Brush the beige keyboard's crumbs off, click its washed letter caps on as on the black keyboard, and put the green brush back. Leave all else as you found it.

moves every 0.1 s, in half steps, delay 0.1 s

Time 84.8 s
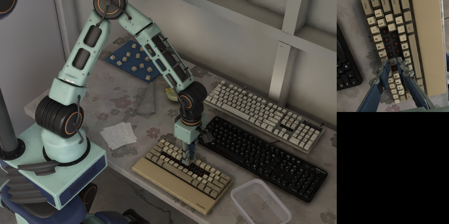C545 R516819513500600500440500420021e458697552

hold
hold
hold
hold
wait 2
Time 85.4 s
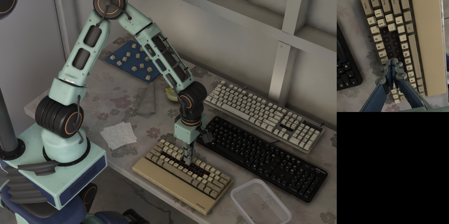C545 R516819513500600500440500420000e458697552

R500508500
R500516500
R500518500e510514510
R498518501e507514510
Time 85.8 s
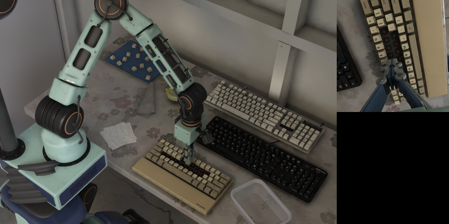C545 R516821513500600500440500420000e459697552

Re508510504
hold
hold
hold
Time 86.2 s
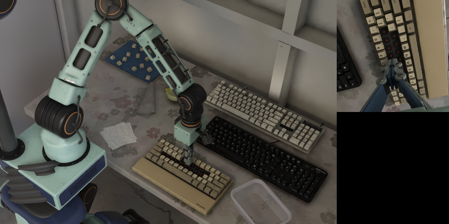C545 R516821513500600501440501420000e459698553

R500510500
R500502503
R496488508498492501500
R490474520500480500517
R479466538500462500500
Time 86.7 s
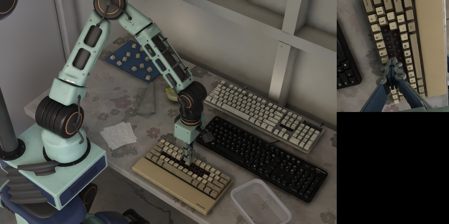C545 R516819514500600500444500417000e457698553

R470470557500442500500
R462478576500422500500
R456488585500412500500e438466481
R451494592500406500500e444472482
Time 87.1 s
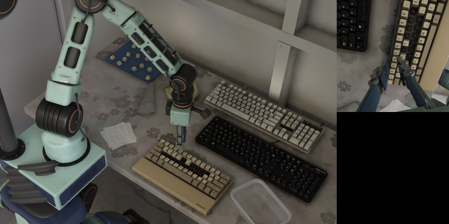C545 R509813528500600500490500401023e445689550

R452498593501406502500e454478479
R452500593501404502500e463482478
R452500593501404502500e471484482
R451500594501404502500e476488488
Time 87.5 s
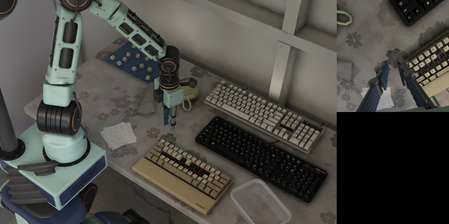C545 R498813548500600500559500419023e434684546

R452500593500406500500
R454500592502406499500
R454500592503406500500
R452500593501404502500
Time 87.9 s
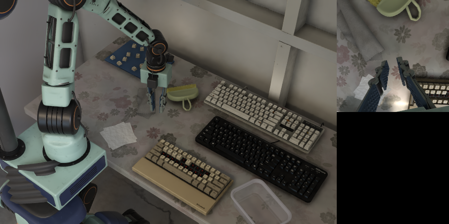C545 R488813569501600500598499479023e429682544

R452500593501406502500e492508516
R452500593501406502500e493510520
R454500592501406502500e497512522
R452500593501404502500e499512526
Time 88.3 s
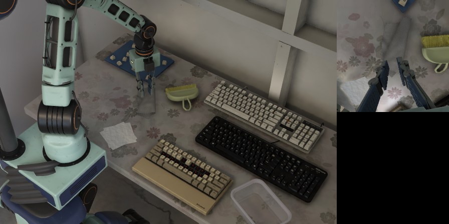C545 R477813590500600499587500550023e427684547

R453500590501406502500e500514527
R454500592503406500500
R454500592503406500500
R454500592501404502500
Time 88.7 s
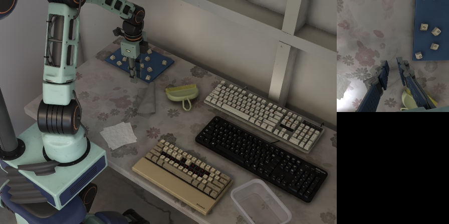C545 R467813611500600500532500595023e427687554

R452502593501404502500
R454510592503414500500e504536545
R452518593503422500500e500544550
R453528588501434502500e501548552
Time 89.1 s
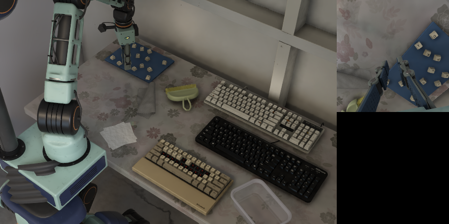C545 R457814631500600500464500593023e429694563

R464530572501452502500
R476524551503470500500
R486518531502482499500
R492508516
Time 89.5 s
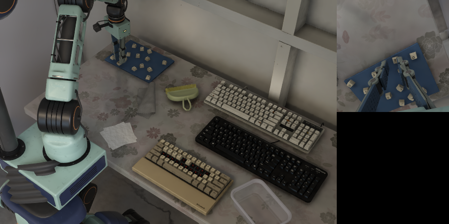C545 R450820646500600499435501576023e429704573

hold
R502498499503500500500
R502500499
hold
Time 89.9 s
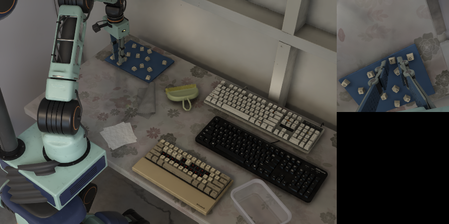C545 R449821647500600500433500575023e429706574

hold
R502502499
R502506499
R502510499500502500500
R500512500
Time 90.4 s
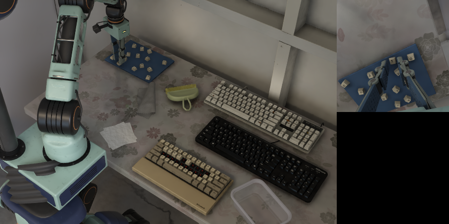C545 R449822647500600500434500575023e429706574

R500510500
R499508498
hold
R500502500
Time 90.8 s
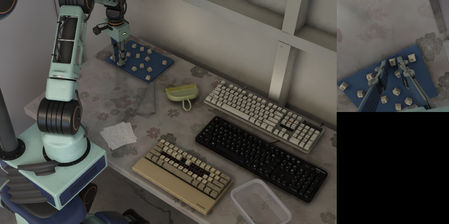C545 R449823646500600500434500575023e429706575

R500500500500500500477
hold
hold
hold
hold
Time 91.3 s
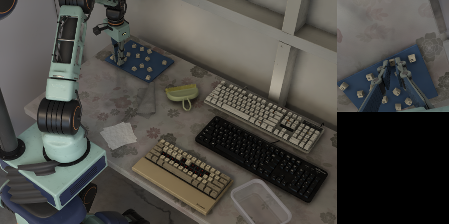C545 R449823646500600500434500575013e429706575

hold
hold
hold
R500496500
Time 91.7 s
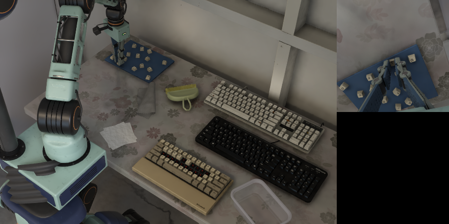C545 R449823646500600500434500575012e429706575

R500492500
R503482498500502500500
R506474491500506500500
R514468472500518500500
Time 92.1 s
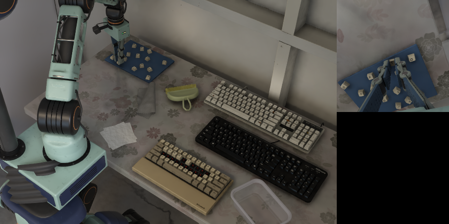C545 R449822646500600500435500576012e429705574

R523468450498532501500
R536472428498550501500
R546478408499564498500
R551486392500572500500e491452444
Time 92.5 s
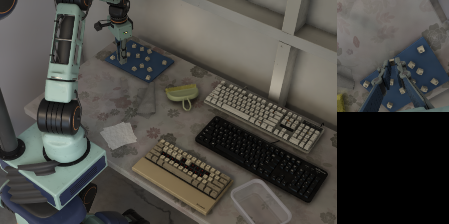C545 R454815636500600500455500589012e429697566

R555492386498576501500
R555498386497578500500
R556500388497578500500
R554500389497576500500
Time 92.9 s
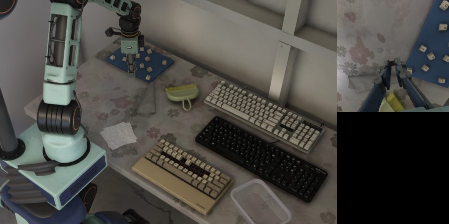C545 R466813611500600501511499599012e429687553

R556500388497576500500
R554500389497576500500
R556500388498576501500e506486468
R556500385498578501500
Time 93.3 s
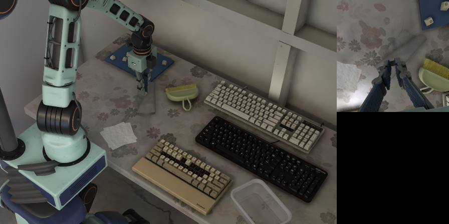C545 R478813587500600501564499576012e431682544

R555500386497578500500
R556500388497576500500
R556502385497578500500
R556502385497578500500
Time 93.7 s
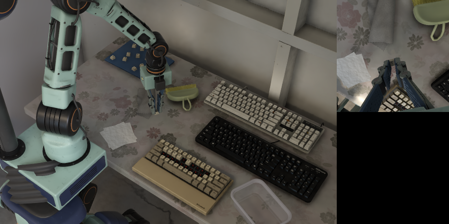C545 R490813561500600501596500527012e434680537

R556502388497576500500e526506501
R556506388499572498500e536512508
R554510392499564498500
R550516400497552500500
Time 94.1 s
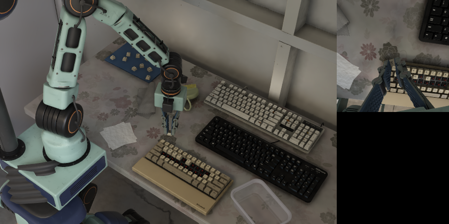C545 R502814536500600501595501470012e440681536

R542518416497538500500
R530516443499524498500
R518512467499514498500
R508506484
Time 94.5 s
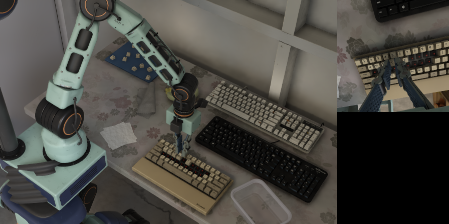C545 R511817518500600501581501442012e452685536

hold
R500500500500500500500
hold
hold
R500502500
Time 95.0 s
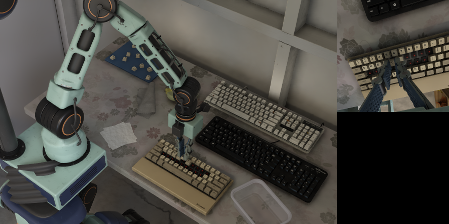C545 R512818516500600500580500440012e453686537

R500504500
R500508500
R500512500
R501510502
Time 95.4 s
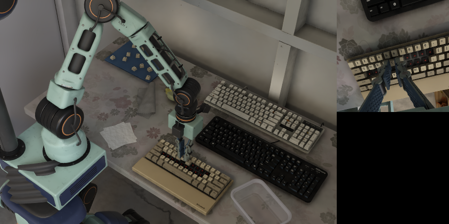C545 R512819516500600500580500440012e454686537

R501508502500500500510
R500504500500500500508
hold
hold
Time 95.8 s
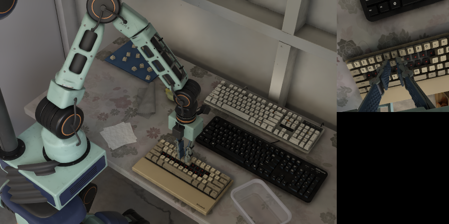C545 R512820516500600500580500440020e455687537

hold
R500496500
R500492500500500500480
hold
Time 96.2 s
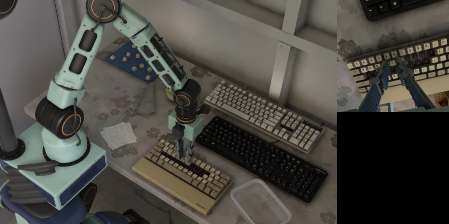C545 R512820516500600500580500440019e455687537

hold
hold
hold
R500508500
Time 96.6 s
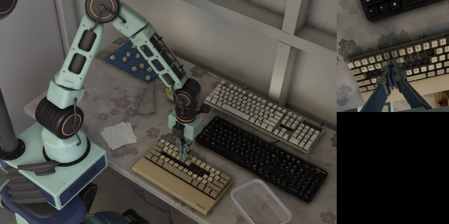C545 R512819516500600500580500440000e454687537

R500514500
R500518500
R498518501
R498518501
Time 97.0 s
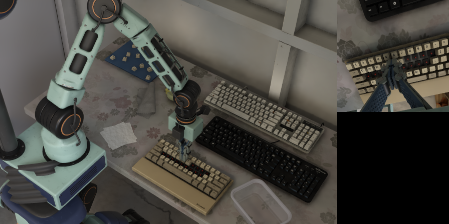C545 R512821516500600500580500440000e456687537

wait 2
R498510501e503506508
R498502501e496502508
R497486512500504500500
R492472529500512500517
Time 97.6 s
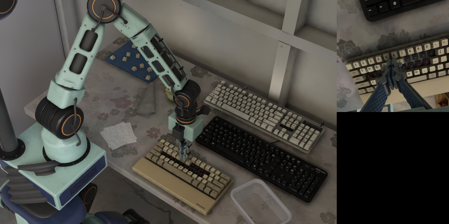C545 R512821516500600500580500440000e455688538

R485466554500520500500
R480470580500530500500
R474478605498538501500
R468488621498544501500e444508555
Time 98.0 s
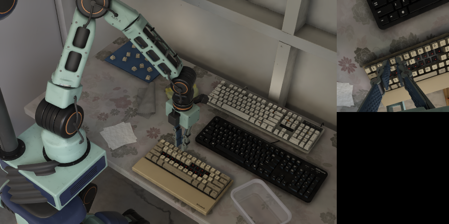C545 R510815527500600500570500429023e446685541

R466496625500548500500e446518561
R468500627502548499500e448522557
R467500630503548500500e450528557
R468500627501548502500
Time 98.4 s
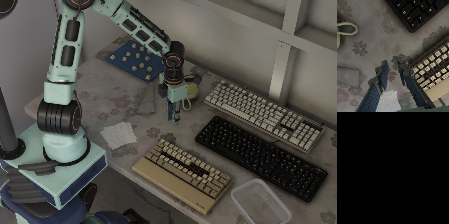C545 R503813555501600499541499409023e433688553

R468502627501548502500
R468502627500548500500
R468500627502548499500
R468500627503548500500e460550550
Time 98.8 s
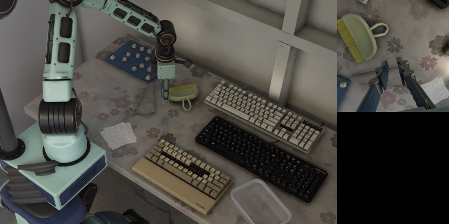C545 R496813583500600499506499400023e423697566

R471500624503548500500
R469502628502548499500
R468502624500548500500
R468502627503548500500
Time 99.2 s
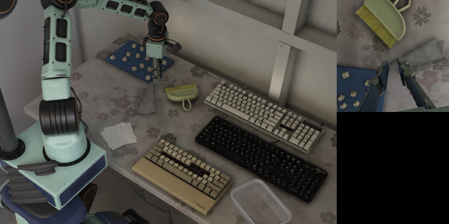C545 R489813611501600499471499404023e415709577

R471510624503544500500e500566540
R472518619503540500500e507572540
R476528608503532500500
R482530589503524500500
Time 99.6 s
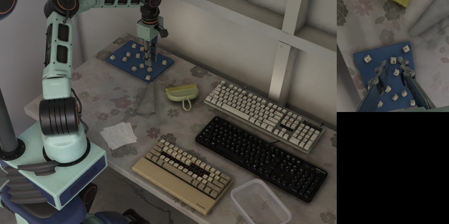C545 R482814635500600499444499417023e414724586

R490526563503516500500
R494518539503508500500
R500508517
R504500505502502499500
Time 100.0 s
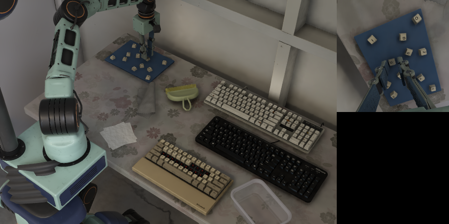C545 R478820653500600499431499427023e419734591

R503498500
hold
hold
hold
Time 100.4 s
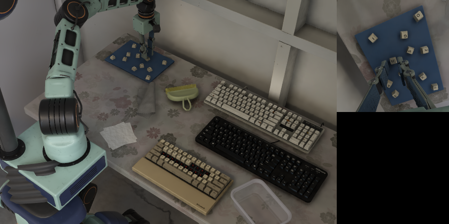C545 R478821654500600499431500428023e419735591

hold
R502500499
hold
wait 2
R500502500500498500500
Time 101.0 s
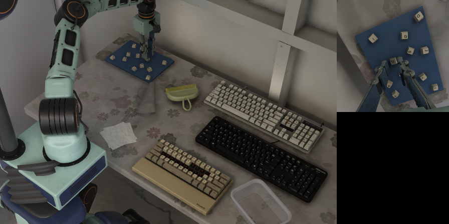C545 R478821654500600500431500428023e419734591

R500506500
R500510500
R500512500
R500510497
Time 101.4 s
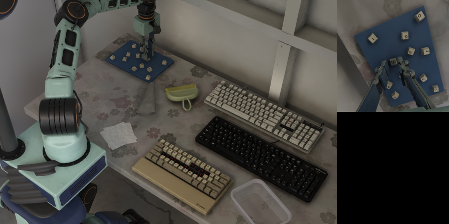C545 R478822654500600500431500427023e419735591

R500508497
R498504501500498500500
hold
hold
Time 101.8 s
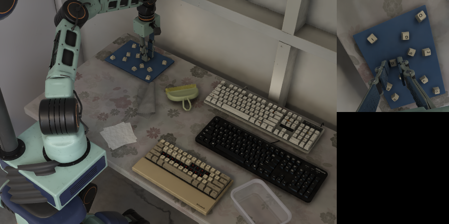C545 R478823654500600500432500427023e419735591

R502500499500500500477
hold
R500500500
hold
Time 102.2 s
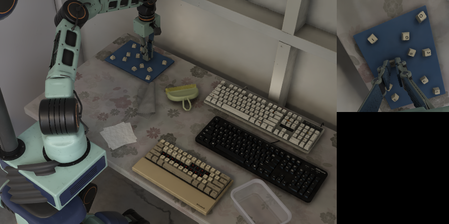C545 R478823654500600500432500427014e419735591

hold
hold
hold
hold
R500496500
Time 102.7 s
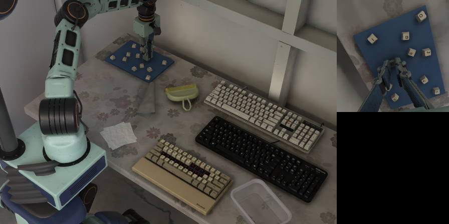C545 R478823654500600500432500427013e419735591

R500490500
R502482496
R503474488500496500500
R509468468500488500500
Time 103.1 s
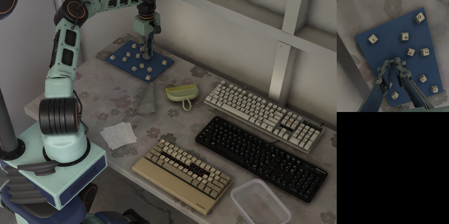C545 R478821653500600500432500427013e419734591

R516466445500480500500e482456483
R525470416500472500500e482444476
R529478396500464500500e486436468
R534488382498458501500e496438465
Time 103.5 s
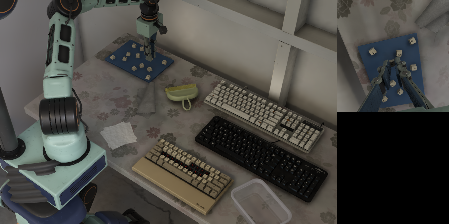C545 R483814639500600501446501416013e415724587

R538494377497456500500e505440464
R539498376497456500500e512442463
R538498377497456500500e521446462
R538500377498456501500e527450460
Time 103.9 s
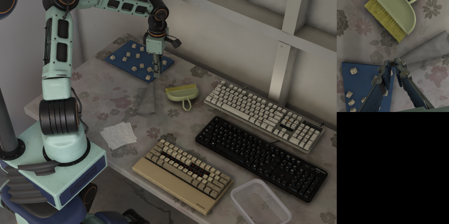C545 R490813611500600501477501403013e416710578

R538500377498456501500e533454458
R538500374499456498500e538454454
R538498374499456498500e542456453
R538498374497454500500e547462452
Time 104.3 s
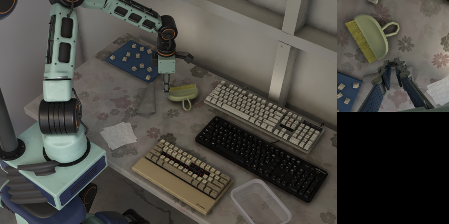C545 R498813584500600501510501400013e423699568

R538500377497454500500e548468451
R538500377499456498500e550472450
R539500378500456500500e552476449
R538500377500456500500e554480449
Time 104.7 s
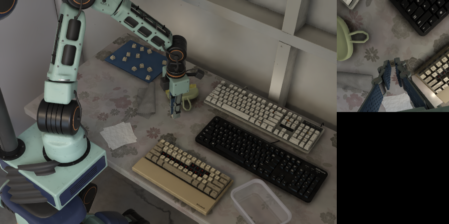C545 R506813556500600501543501410013e434691557

R536500378497456500500
R537504380497458500500
R537510380499462498500
R534516392499470498500
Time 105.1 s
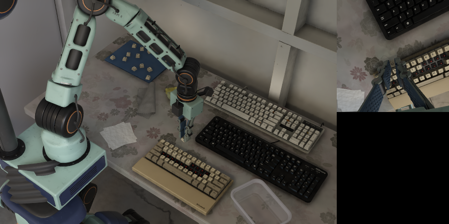C545 R514814529500600500569501428013e447687545

R527518410499478498500
R520516437500486500500
R513512460500492500500
R505506484
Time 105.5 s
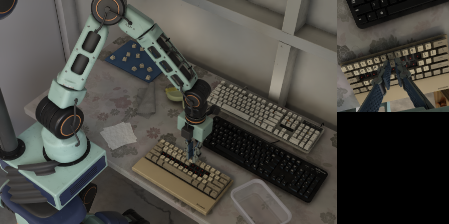C545 R520817511500600501579501439013e458688537

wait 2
R500500500
hold
R500502500
R500504500
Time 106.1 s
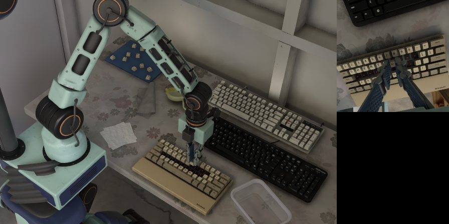C545 R520818510500600500580500439013e460689536

R502508499e504508509
R502512499
R501510502
R501506502500500500510
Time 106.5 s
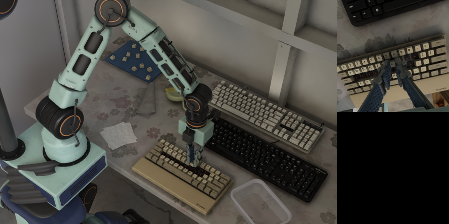C545 R520819510500600500580500439013e461690537

R500504500500500500508
hold
hold
hold
